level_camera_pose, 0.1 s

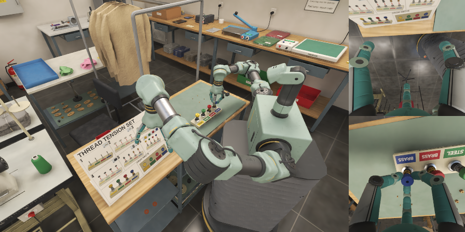R 272 773 1028, 0 100 0, -99 0 -11, 22, tips 0 -18 146, 17 10 146, -16 10 146. L -82 539 487, 0 100 0, 33 0 94, 142, tips 0 82 147, 71 -41 147, -71 -41 147. Base. Camera 1664, -2 66 75, 100 3 0
R568693507500600500401500489022t500500500i500500500m500500500 L479635372500600500533500594142t500500500i500500500m500500500 B500500500

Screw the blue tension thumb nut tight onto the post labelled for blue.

R568693507500600500406500467022t500498500i501501500m499501500
